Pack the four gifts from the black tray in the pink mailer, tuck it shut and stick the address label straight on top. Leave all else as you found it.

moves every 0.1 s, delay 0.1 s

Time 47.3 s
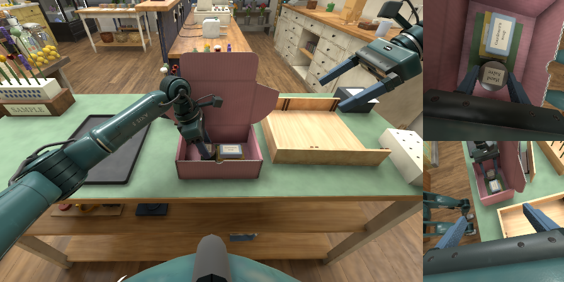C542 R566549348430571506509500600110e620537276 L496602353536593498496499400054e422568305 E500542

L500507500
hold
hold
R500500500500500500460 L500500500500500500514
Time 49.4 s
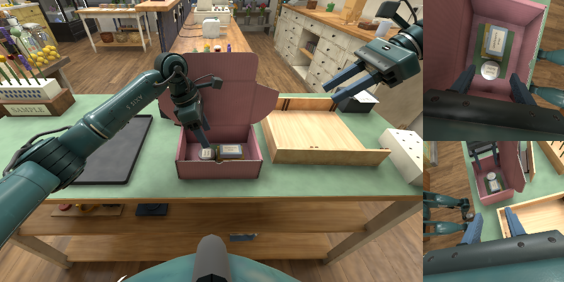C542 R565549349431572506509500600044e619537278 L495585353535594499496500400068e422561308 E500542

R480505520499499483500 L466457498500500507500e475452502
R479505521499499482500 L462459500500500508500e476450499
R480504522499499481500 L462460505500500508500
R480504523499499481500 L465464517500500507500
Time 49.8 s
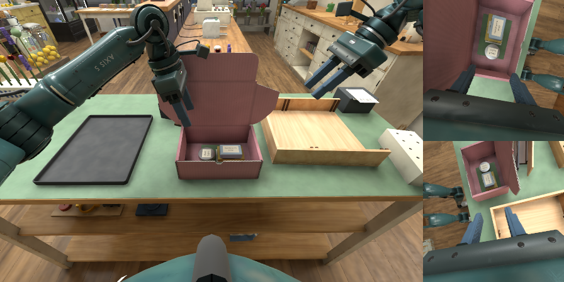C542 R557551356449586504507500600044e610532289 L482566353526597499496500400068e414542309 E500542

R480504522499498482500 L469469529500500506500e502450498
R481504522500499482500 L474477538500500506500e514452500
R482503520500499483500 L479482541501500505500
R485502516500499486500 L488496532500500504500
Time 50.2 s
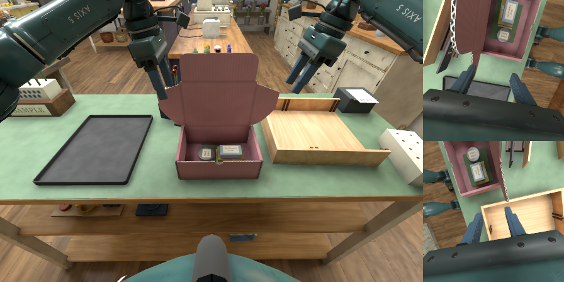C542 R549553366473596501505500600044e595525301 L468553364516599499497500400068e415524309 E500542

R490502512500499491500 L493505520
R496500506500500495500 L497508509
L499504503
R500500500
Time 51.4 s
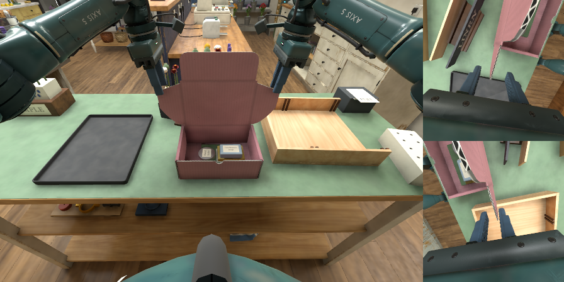C542 R543559372488599500501500600022e582524307 L464560372513599500499500400044e419525310 E500542

R499515500 L502515500
R499508500 L501509500
hold
hold
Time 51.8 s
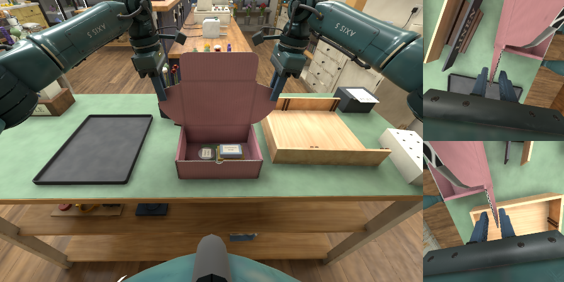C542 R542565373488599500501500600022e583527307 L464565372513599500499500400022e418528310 E500542

hold
R499500500500500500478 L500499500500500500478
hold
L500500500
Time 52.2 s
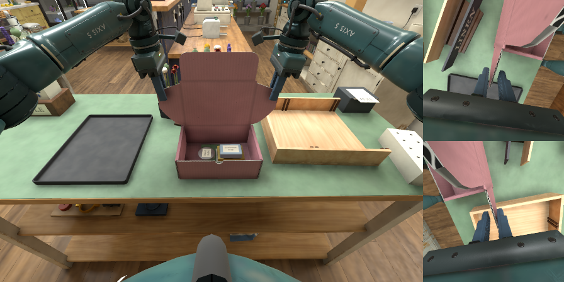C542 R542565373488599500501500600011e583527307 L464565372513599500499500400014e418528310 E500542

hold
hold
hold
R500500499500502500500 L500500499499497500500
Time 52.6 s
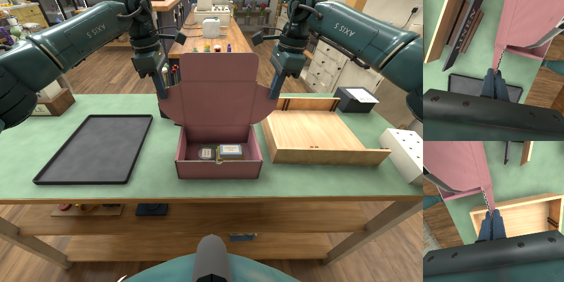C542 R542565373488599500501500600002e582527307 L464565372513599500499500400002e417528310 E500542

R500500497500507500500 L500500497499492500500
R500500494500513500500 L500500494499487500500
R499500493501517500500 L501500493499484500500
R499500492501519500500 L501501492499481500500
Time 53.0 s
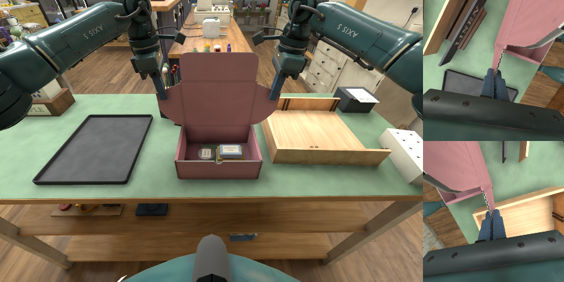C542 R542565371488599502514500599002e584527307 L464565371513599502512500401002e416528310 E500542

R498500492500519500500 L502501492499480500500
R497500492500520501500 L502501492499480500500
R497500493501520501500 L503501492499480500500
R496500493501520500500 L503501492499480500500
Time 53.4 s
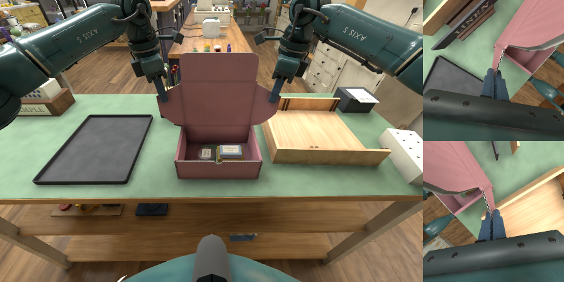C542 R541565367489599505541500591002e588527305 L465565367512599506538501408002e412529309 E500542

R496500493501520501500 L504501493499480500500
R496500493501520501500 L504501493499480500500
R495501493501520501500 L504501493500479500500
R495501494502520501500 L505501493500479500500
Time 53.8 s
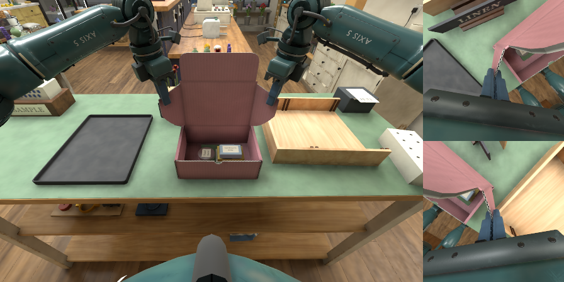C542 R539565364491599509565499576002e591527304 L467565364510599510563501422002e409529308 E500542

R494501494502520501500 L505501493500479500500
R494501494502520501500e503496498 L505501494500480500500
R494501495502520501500 L505501494500480499500
R494501495503520501500 L506502494500479499500
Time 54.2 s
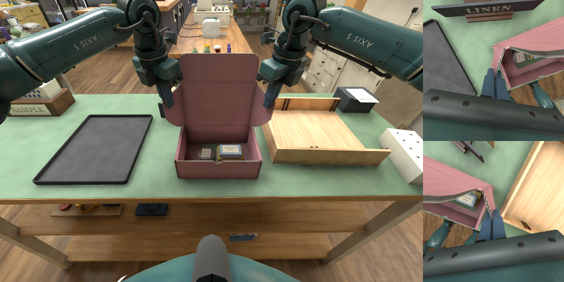C542 R536565362493599513583498555002e592527303 L470565361507599514582502443002e408529307 E500542

R494502495503521501500 L506502494501479499500
R494502495503521501500 L506502495501479499500
R494502495504521501500 L506502495502480499500
R494502496504520502500 L506503496502479498500
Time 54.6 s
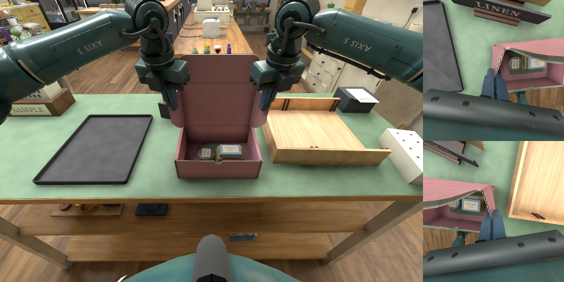C542 R533565359496598518596498530002e592526303 L473566359504598519595502468002e409529307 E500542

R494503496504520502500 L506503496502479498500
R494503496505520502500 L506503496503480498500
R494503496506520502500 L505504496504480497500
R496505495508516502500 L504505495506484497500
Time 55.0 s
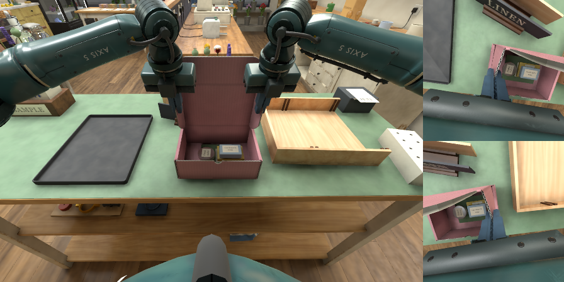C542 R530566357499597525600500503002e592526303 L476567357501597526600501495002e410529308 E500542

R499507493510510501500 L501507493509490498500
R501508491513505501500 L499509491511495499500
R502509491513503500500 L498509491512497499500
R503510491513502500500 L497510491512498500500
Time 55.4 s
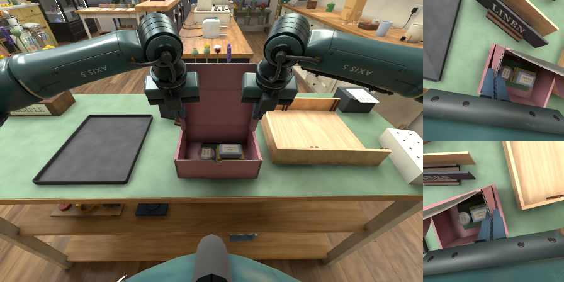C542 R528569354501592540600502492002e595527301 L478569353500592540600498506002e408530307 E500542

R503510492513501500500 L497510491512498500500
R503511492513502500500 L497511492512498500500
R503511492513502500500 L497511493512498500500
R503511492513502500500 L496512493512498500500
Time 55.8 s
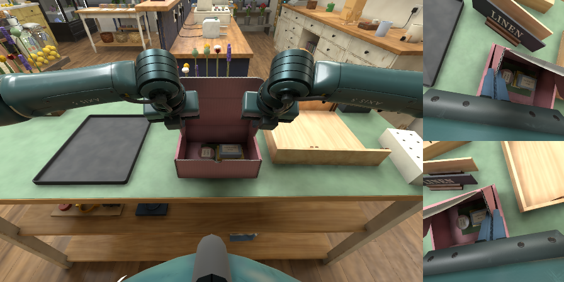C542 R528573350501583556600504493002e599530299 L478573349500582557600496505002e404533305 E500542

R503511493513502500500 L496512493512498500500
R503512494513502500500e506509497 L496512494512498500500
R504512495513502500500e504510498 L497513495512498500500
R504512495513502500500e503512498 L497513496512498500500e499505499
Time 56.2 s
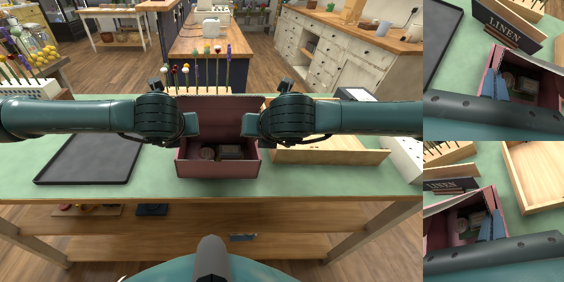C542 R528578347501570571600505494002e602534297 L478578346501570571600494504002e402537304 E500542

R503513495513502501500e503514499 L496513496513498500500e500514499
R503512496512502501500 L496512497512498501500
R503510497510502501500 L496511498510498500500
R503507498507501501500 L497507499507498500500
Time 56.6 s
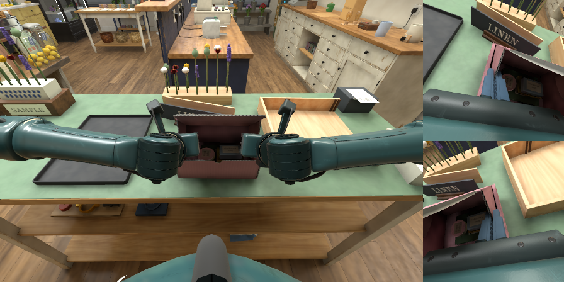C542 R528583345501556583600506494002e602539297 L478583344502557582600494502002e402542304 E500542

hold
hold
L497501501
hold
R503500500500502501520 L496501501500498500520
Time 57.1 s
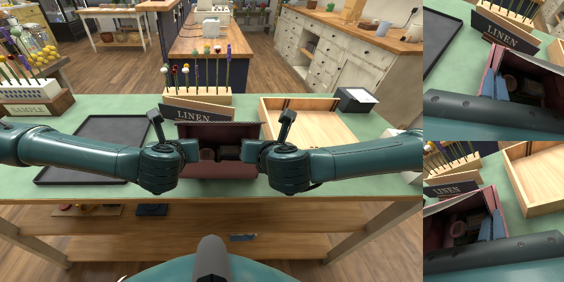C542 R528584345501553585600506495002e602542297 L478584344502553585600493502002e402544304 E500542

hold
hold
R500501500500500500500
hold
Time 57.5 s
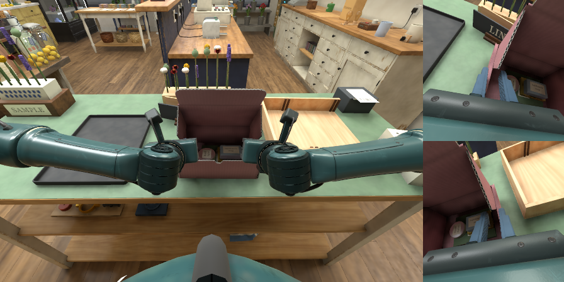C542 R529584345502553585600507493022e602542297 L477584344500553585600493504022e402544304 E500542

hold
R500496495 L500496495
R501491486 L499491487
R509487485497499501500 L492486484498500497500
R520487492490497504500 L482483489494500492500
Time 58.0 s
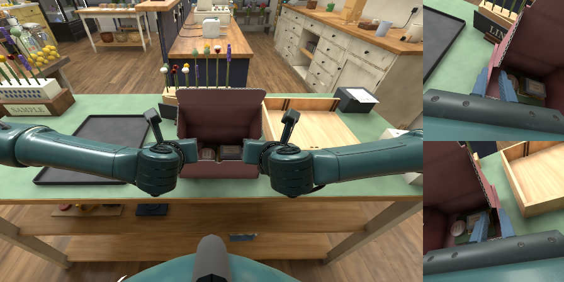C542 R529582342502553585600507494022e602541296 L477583341500553585600493504022e402544304 E500542

R528489504484495506500 L473482497489500487500
R530492516479493508500 L468482504485500482500
R522497527477492509500 L472482507482501479500e453486455
R510501537476492511500e502488496 L482484507482501477500e466489462
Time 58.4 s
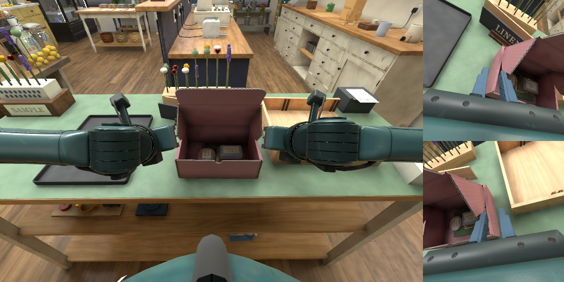C542 R539578343492569572599513498022e616535283 L467575340510564576597477506022e386540292 E500542

R499507543476492511500 L492486505482501476500e477493472
R494509546476492510500 L496487504481501476500
R492510543478492509500 L498487503482502478500
R491509540480493509500 L499488502484502480500
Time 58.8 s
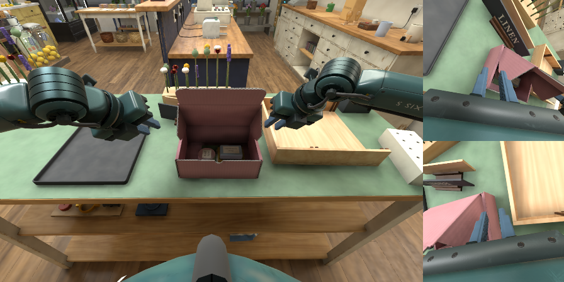C542 R541580360474586543596528502022e612532287 L461569342534575557585450515022e375536279 E500542

R491511535482494508500 L500489502485501481500
R483518529484495506500 L500488502484501480500
R475526523488496505500 L499486503482501478500
R474527513493497503500 L498485503481502477500
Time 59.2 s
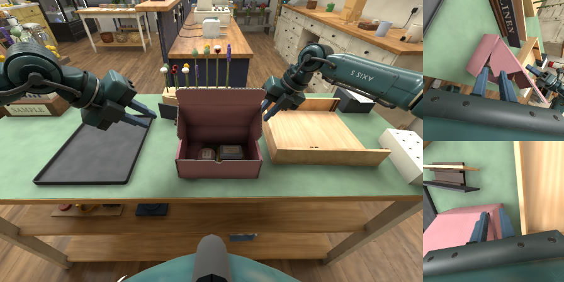C542 R536585375460590516592540501022e596536301 L461564343556574538569433528022e372537276 E500542

R481522504 L499484503481502477500
R490512500 L499483502481501477500
L499483503481501477500
R500501500 L499483504482501477500
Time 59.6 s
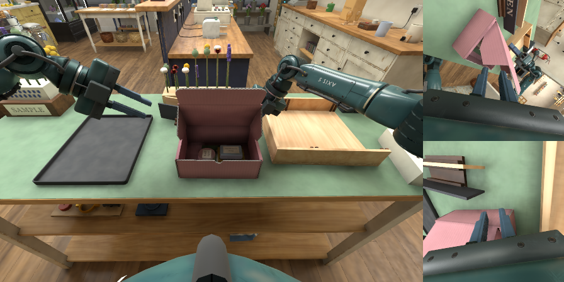C542 R528594378458590509590543501022e586541307 L460558345578560519546425548022e373541276 E500542

R500501500 L502484503482502477500
L507486502481502477500
L513489501481501477500
L519491500482501478500
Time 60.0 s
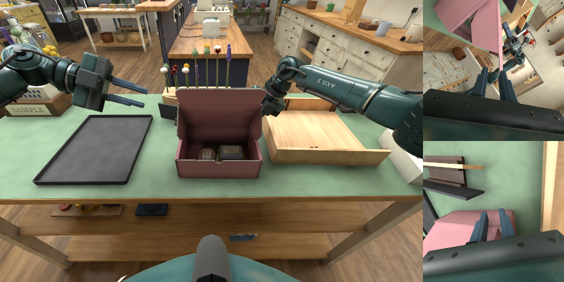C542 R528594379458590510591542501022e586541307 L461551346594534504523430567022e375546278 E500542

L522493500483501479500
L519496499486501483500
L513498500490500488500
L507498499495500493500
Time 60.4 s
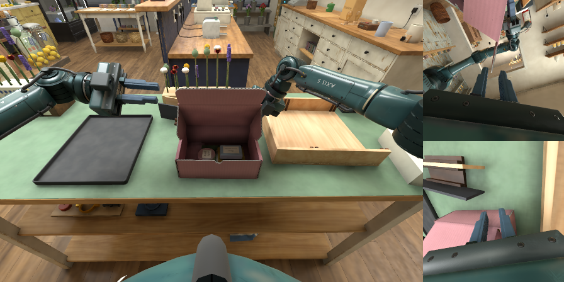C542 R528594378458590510591542501022e586541306 L469548346600506498505445583022e378553281 E500542

hold
hold
hold
R499502499500501500478 L508501498501500500508
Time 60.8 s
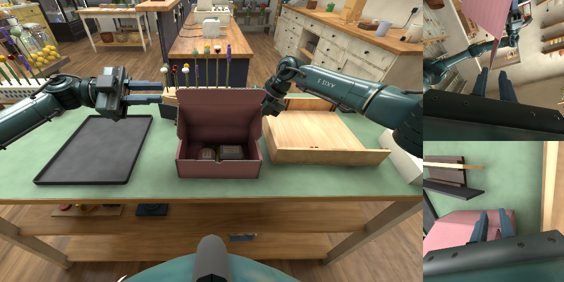C542 R528594378458590510591542501022e586541306 L471548346600499498501449586022e379555282 E500542

R499504499 L517502496502500500500
R498505498 L521503496
R498505498500501500500 L520502498501500501500
R498504498 L517501500
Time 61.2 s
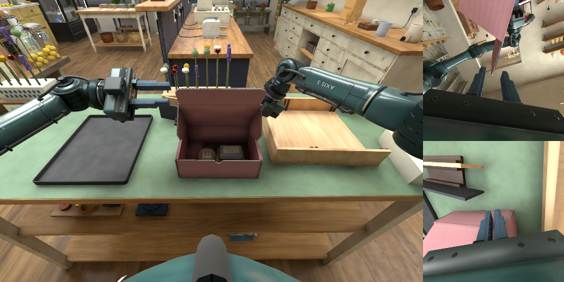C542 R527595378458590510591542500002e586541306 L476548345600499498502447585030e381556283 E500542

R499503499 L514499500
L508500500
R500501500
L500500500
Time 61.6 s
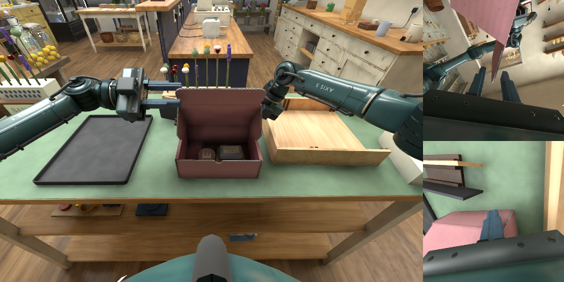C542 R527597377458590511591542499000e586542306 L482548345600500498502446584030e383556285 E500542

hold
L500500500500500500470
hold
hold
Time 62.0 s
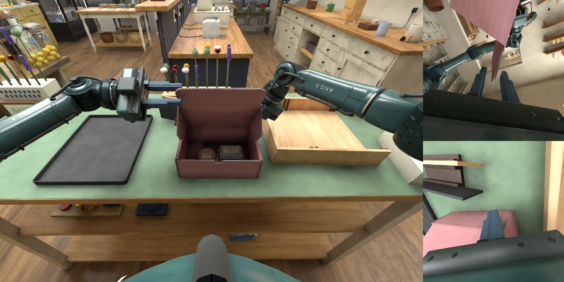C542 R527597378458590511591542499000e586542306 L482548345600500498502447584023e383556285 E500542

hold
hold
hold
L500500499501500500500
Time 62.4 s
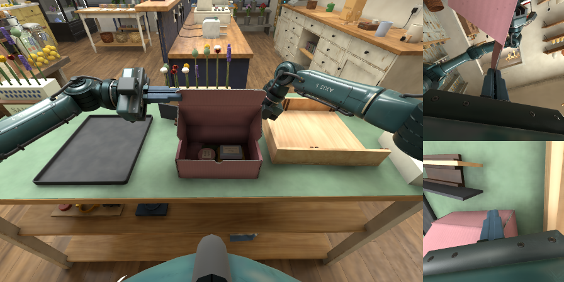C542 R527597378458590511591542499000e586542306 L482548345600500498502446584002e383557285 E500542

R500500498 L500502497507500500500
R500500496 L500505494514500500500
R500500496 L500508492521500500500
L500510491526499500500
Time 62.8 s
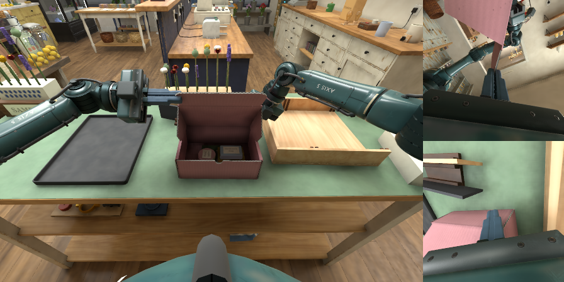C542 R527597377458590511591542499000e587542306 L482549343600500498502435576002e382558284 E500542

L500511492528499500500
L500512493529499500500
L500513494529499500500
L500514495529499500500e500510494
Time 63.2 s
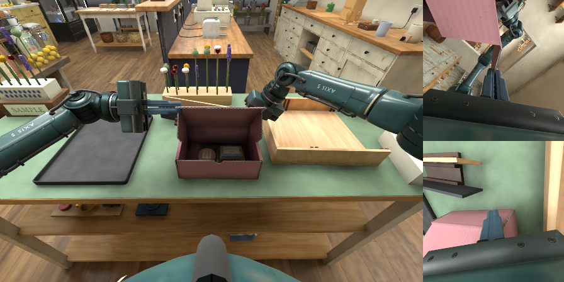C542 R527597376458590511591542499000e588542306 L482553339600500498501411546002e382562281 E500542

L500514497529499500500
L500515498529499500500
L500515500529499500500
L500515501529499500500
